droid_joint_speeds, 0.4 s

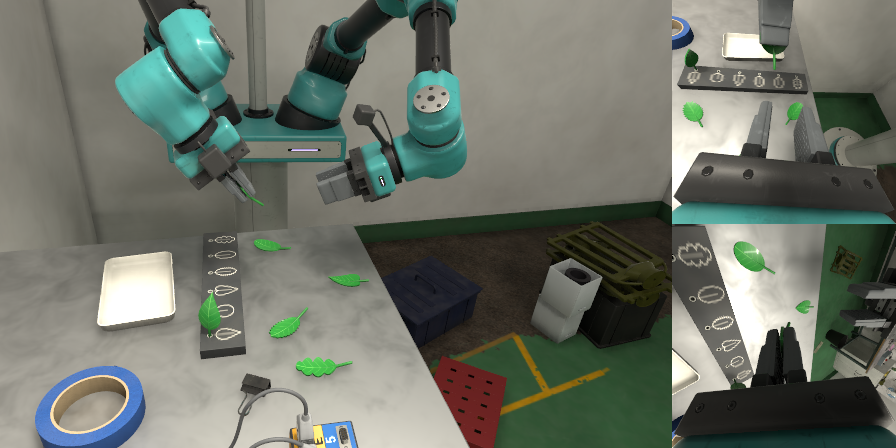R joints -14 53 70 17 59 -7, 723 -19 154, -7 56 -82, -20 80 56, 5. L joints 2 53 71 50 72 62, 706 114 148, -6 -92 -39, -100 6 0, 28. Camera 1424 16 504, -85 14 -51, 13 99 5

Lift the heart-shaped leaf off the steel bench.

[-0.14, 0.31, -0.39, -1.36, 0.23, 0.25, 1.00, 0.07, 0.23, -0.43, -0.37, 0.16, 0.12, 0.70]
